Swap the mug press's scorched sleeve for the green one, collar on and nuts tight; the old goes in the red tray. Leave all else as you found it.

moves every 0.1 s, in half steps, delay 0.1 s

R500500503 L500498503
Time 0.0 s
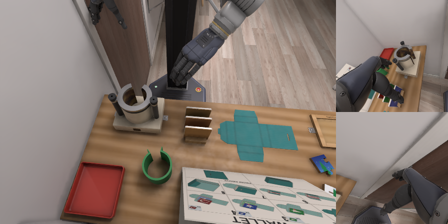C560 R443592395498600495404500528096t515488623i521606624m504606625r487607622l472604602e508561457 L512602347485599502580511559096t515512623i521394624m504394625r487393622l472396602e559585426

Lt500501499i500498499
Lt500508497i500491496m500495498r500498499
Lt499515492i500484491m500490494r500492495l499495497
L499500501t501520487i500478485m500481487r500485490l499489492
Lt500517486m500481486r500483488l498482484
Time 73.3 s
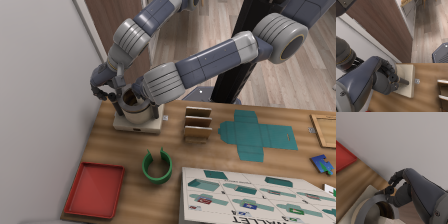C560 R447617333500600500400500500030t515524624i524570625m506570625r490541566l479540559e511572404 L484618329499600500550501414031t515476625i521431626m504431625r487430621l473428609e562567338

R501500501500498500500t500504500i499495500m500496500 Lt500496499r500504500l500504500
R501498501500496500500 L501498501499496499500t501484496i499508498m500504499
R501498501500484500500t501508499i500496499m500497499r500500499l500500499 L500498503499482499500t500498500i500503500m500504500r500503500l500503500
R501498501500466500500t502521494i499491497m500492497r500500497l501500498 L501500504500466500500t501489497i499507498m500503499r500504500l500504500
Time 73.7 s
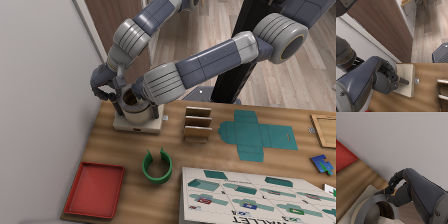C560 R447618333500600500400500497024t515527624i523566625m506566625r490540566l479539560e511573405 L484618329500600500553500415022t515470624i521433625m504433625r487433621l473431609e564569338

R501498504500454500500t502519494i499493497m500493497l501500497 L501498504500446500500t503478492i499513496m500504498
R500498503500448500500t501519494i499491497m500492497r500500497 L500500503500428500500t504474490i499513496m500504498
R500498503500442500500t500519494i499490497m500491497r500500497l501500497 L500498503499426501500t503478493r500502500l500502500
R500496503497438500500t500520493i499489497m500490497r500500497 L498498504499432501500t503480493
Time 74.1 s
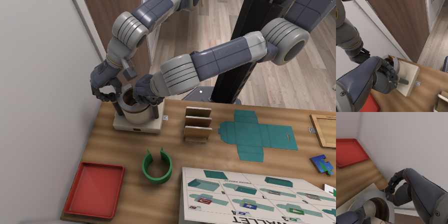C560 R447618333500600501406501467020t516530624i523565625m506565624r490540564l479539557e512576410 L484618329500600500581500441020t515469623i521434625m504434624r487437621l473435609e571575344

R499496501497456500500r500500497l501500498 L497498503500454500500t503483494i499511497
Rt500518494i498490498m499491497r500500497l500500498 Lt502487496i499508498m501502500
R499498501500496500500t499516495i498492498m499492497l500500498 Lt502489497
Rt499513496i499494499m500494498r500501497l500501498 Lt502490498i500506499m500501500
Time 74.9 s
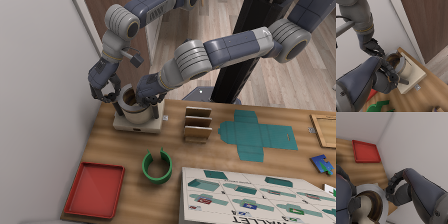C560 R447617333500600500421500439021t516528624i524565625m506565625r491540557l479540552e511577414 L484617330500600500596500472021t515470624i522434626m504434625r487438621l473436609e577579350

R500498500500548500500t501499500i500501500m500501500 L501500501500556500500t499501500i500498500m500498500r500498500l500498500
R500498500500554500500t501498500i500503500m500503500 L503500500500572500500t499502500i500497500m500496500r500496500l500496500
R501500501500558500500t501498499 L503498500500576500500t499502500i500497500
R501500501500562500500m500501500 L501498499501572501500i500499500m500499500
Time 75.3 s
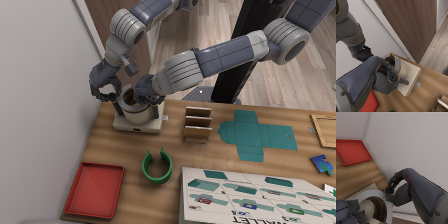C560 R447617333500600500404500473026t516526624i524567625m506567625r491539559l479539553e512575408 L484618329500600500573500431027t515473624i521431625m504431625r487435621l473433609e567572341

R503498500501546501500 L503498500501548501500t500502500r500495500l500495500
R503496500501520501500 L503496503500518500500t500502500r500496500
hold
L503498503t500502500m500499500
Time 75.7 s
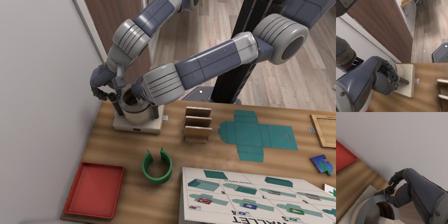C560 R447617333500600500400500500028t516525624i524568625m506568625r491539559l479539553e511572403 L484618329500600500550500413029t515474624i521431625m504431625r487431621l473429609e562567337

Rm500501500r500500501l500500501
Ri500501500r500500502l500500503
Rt499503501i500497501m501496501r499501507l500500507 Lt500496501i500505500m500504501r500505500l500505500
R501500501500498500500m501496501 L501498501500498500500
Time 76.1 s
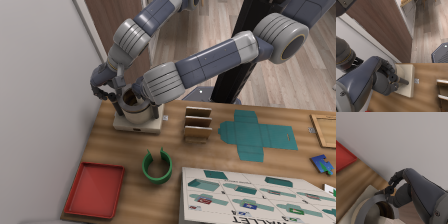C560 R447617333500600500400500500028t516525623i524568625m506568625r491539559l478539554e511572403 L484617329500600500550500414031t515476624i521431625m504430625r487430621l473428609e562567337

R503498503500496500500i500496500m500496500 L501498501500496500500t500496500i500506500m500505500r500505500l500505500
R503498503500494500500i500499499m500500499 L501500501500496500500i500502499m500501499r500505500l500506500
R501500501500490500500t500507498i500497499m500497498r500500499l501500498 L503500500500490500500t501494498i499504499m500501499
R501498501500474500500t500512496i499495498m500494497r500500497 L503498500499474501500t501489497i499506498m500502499l500503500
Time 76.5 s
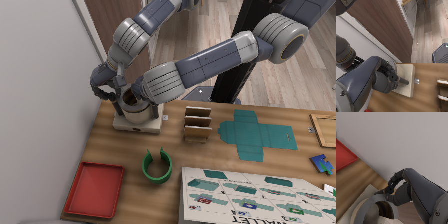C560 R447617333500600500400500497024t516527625i524565625m506566626r490540566l478539560e511572404 L484618329500600500552500415024t515472625i521434626m504434626r487436622l472434609e563568337

R501496501500454500500t500513496i499494498l501501497 L501496501499454501500t501487496i499508498m500504499
R500496503499428499500t500510498i499495499m500494499r500500497l501501497 L500496503500426500500
R500494503499406499500r500500497e481520553 L500496503500408500500i500510498m500505499r500501500l500501500
R501494501499402501500t500511497i500494499m500494498l500500498e457510554 L500496503500404500500t501489497
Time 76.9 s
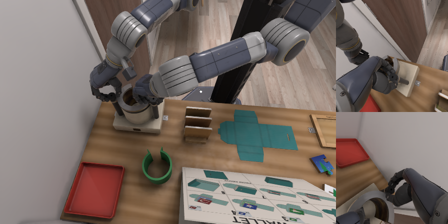C560 R447618333501600501407501463021t516528624i523565625m506565625r490540563l479540557e512576410 L484618329500600500579500439021t515470624i521434626m504434625r487439622l472437609e571575343

R501496501497406500500t499513496i499493498m499493497r500500497l500500498e442498546 L499496501500404500500
R501496504499406499500l500500498 L499496501499406501500e525518553
R501496504499406499500r500501497l500501498 L499496501499408501500e506510560
R501496501499414499500l500501498 L500496500500416500500e494502549
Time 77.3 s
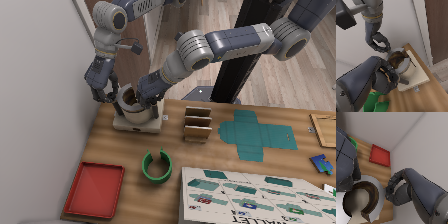C560 R447617333500600501456501410021t516529624i523564625m506565625r490540559l479540554e501576420 L483617330500600500600500507021t515471624i522435626m504436625r487440621l472438609e581581356

R500498503499428499500 L500500500499428499500
R500496503499452499500 L501500501499450499500
R501494501499478499500t501512497r500501499l500501499 L501496501
R501492501 Lt502487497i499507498m500502499
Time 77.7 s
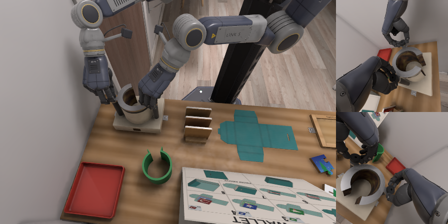C560 R447617333500600500510500400021t515529624i523564625m506565625r490541557l478541552e492570417 L483617330499600500581501558021t515471624i522436626m504436625r487440621l472438609e580582363

L501498501501500499500
Rr500501499 L501498501
R503498500
hold
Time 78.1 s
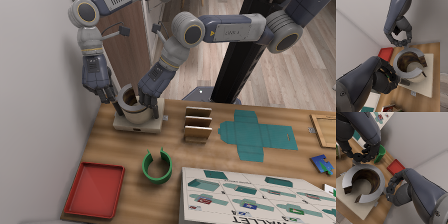C560 R447616334500600500511500401021t515529624i523564625m506565625r490542556l478542551e491570417 L483616329499600500581500559021t515470624i522435626m504435625r487440621l472438609e580581363

hold
hold
hold
hold
R504498502 L504500502
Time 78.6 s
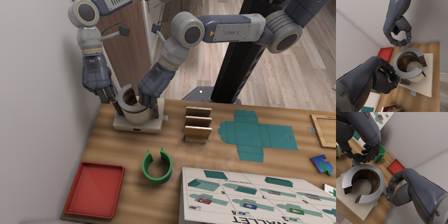C560 R447616333500600500511500401021t515529624i523564625m506565625r490543556l478542551e491570417 L483616330500600500581500559021t515470624i522434626m504435625r487440621l472438609e579581363

Li499509497
hold
hold
R501488501
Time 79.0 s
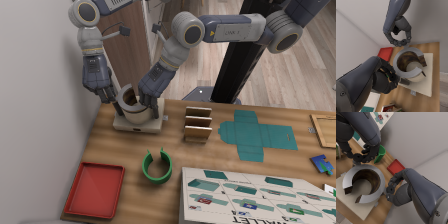C560 R447616334500600500511500401021t515529624i523564625m506565625r490543556l478542551e492570417 L483616330500600500581500559021t515470624i521434625m504435625r487440621l472438609e580582363

R501478504 L501498501
R501472516498502504500 L501488501
R500472530496502507500 L503478503500496500500
R498472548494502508500 L504474507499488501500
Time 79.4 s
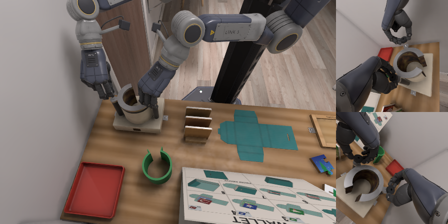C560 R447611337497600499510499400021t515529624i523564625m506565625r490543556l478542551e493572420 L483614330500600501580500560021t515470624i521434625m504435625r487440621l472438609e579581363

R495474565492502512500 L502476511499480501500
R493476580490504515500 L504482519500466500500
R493478589489504518500 L505488523500454500500
R492480592489504518500 L506494527499446499500
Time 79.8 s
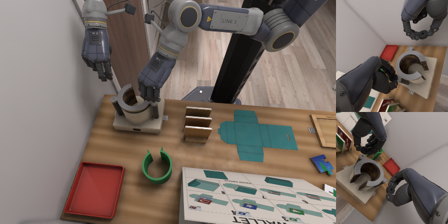C560 R445606351488599492508493401021t515529624i523564625m506565625r490543556l478542551e499577428 L484610333499600500567500574021t515470624i521434625m504435625r487440621l472438609e578581364

R491482593489504518500 L506498530499442499500
R491482593488504519500t502513497 L506498530500440500500
R492480592487504518500 L506500530500440500500
R493480586490504515500 L506502530500440500500
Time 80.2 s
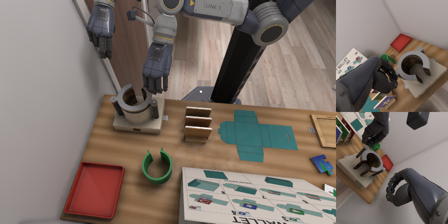C560 R442601372473595483506484401021t515529624i523564625m506565625r490543556l478542551e513583438 L485610339500600500528500596021t515470624i521434625m504435625r487440621l472438609e571578368

R493484578492504515500 L506504530501440499500
R495486565491504514500 L506510527501442499500
R497488552493504510500 L506518524500448500500
R499494528497502506500 L505534520500460500500
